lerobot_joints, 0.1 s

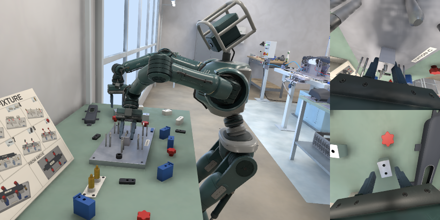R joints 106 19 -123 63 -63 74 -78, 586 -163 70, 0 0 -100, 92 40 0, 54. L joints 110 27 -127 101 89 -93 -22, 452 250 52, 0 58 -81, -100 0 0, 36. Torso joints 357. Base. Camera 259 1290 482, 3 -96 -28, -100 -5 7
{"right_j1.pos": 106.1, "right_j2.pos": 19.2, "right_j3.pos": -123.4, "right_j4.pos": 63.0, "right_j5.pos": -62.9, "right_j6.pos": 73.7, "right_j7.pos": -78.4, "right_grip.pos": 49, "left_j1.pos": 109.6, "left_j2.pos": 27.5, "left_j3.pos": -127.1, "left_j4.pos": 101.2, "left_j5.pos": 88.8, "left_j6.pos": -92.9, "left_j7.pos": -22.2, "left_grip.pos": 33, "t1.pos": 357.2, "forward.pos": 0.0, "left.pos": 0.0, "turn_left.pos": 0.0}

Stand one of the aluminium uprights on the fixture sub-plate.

{"right_j1.pos": 105.3, "right_j2.pos": 19.1, "right_j3.pos": -123.5, "right_j4.pos": 62.8, "right_j5.pos": -63.2, "right_j6.pos": 73.0, "right_j7.pos": -78.4, "right_grip.pos": 49, "left_j1.pos": 109.4, "left_j2.pos": 27.4, "left_j3.pos": -127.1, "left_j4.pos": 101.2, "left_j5.pos": 88.9, "left_j6.pos": -92.8, "left_j7.pos": -22.2, "left_grip.pos": 24, "t1.pos": 356.9, "forward.pos": -0.1, "left.pos": 0.2, "turn_left.pos": 0.0}
